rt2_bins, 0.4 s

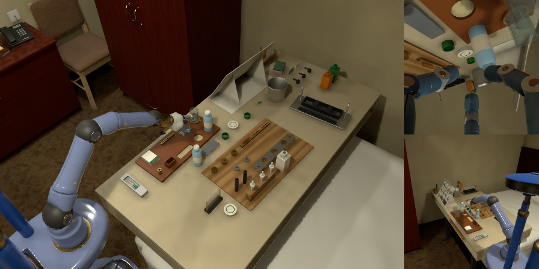R 790 4 1042, 73 -9 -68, 60 57 57, 35, tips 0 -25 147, 22 13 146, -22 13 147. Base. Camera -44 -918 2332, 47 47 -74, 67 -74 -5

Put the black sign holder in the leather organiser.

0 87 61 141 170 157 88 192 128 128 128 128 128 128 128 128 128 128 128 128
